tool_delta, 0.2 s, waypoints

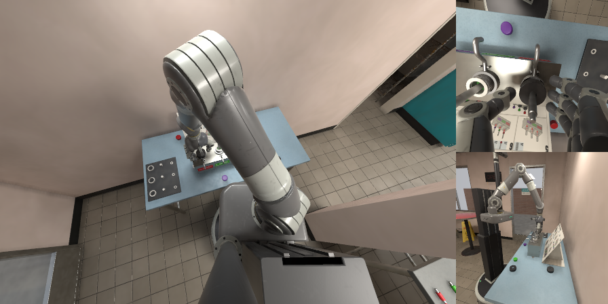R -157 778 396, 0 100 0, -94 0 -35, 63, tips 0 -44 176, 30 42 178, 0 42 178, -30 42 178. Base. Head 0 63. Camera 944, 0 89 45, 100 0 0

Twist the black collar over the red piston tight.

R500500500500500445501t500500500i500500500m500500500r500500500 B500500500
